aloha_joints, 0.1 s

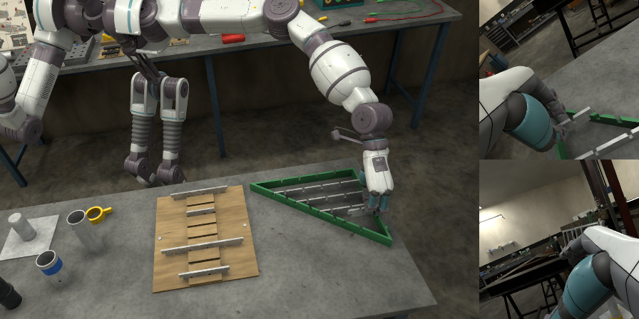R joints 69 7 -15 133 26 -86 69, 659 30 487, 39 83 -41, 90 -24 38, 119, tips 21 -14 152, 30 130 154, 6 130 155. L joints 81 101 -88 58 136 -31 -33, 398 1058 69, 5 2 -100, -87 -49 -6, 0, tips 21 -48 153, 33 -68 154, 9 -68 154. Torso joints 470. Base. Camera 1122 1021 890, -66 -32 -68, -37 93 -8
[1.412, 1.762, -1.535, 1.016, 2.365, -0.540, -0.580, 0.00, 0.021, -0.048, 0.153, 0.033, -0.068, 0.154, 0.009, -0.068, 0.154, 1.207, 0.116, -0.263, 2.327, 0.450, -1.504, 1.204, 1.00, 0.021, -0.014, 0.152, 0.030, 0.130, 0.154, 0.006, 0.130, 0.155, 0.470, 0.000, 0.000, 0.000]

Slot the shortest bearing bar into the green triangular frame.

[1.406, 1.758, -1.537, 1.011, 2.361, -0.531, -0.568, 0.00, 0.022, -0.063, 0.147, 0.032, -0.060, 0.151, 0.008, -0.060, 0.150, 1.207, 0.117, -0.263, 2.327, 0.451, -1.504, 1.204, 1.00, 0.021, -0.014, 0.152, 0.030, 0.130, 0.154, 0.006, 0.130, 0.155, 0.470, 0.000, 0.000, 0.000]
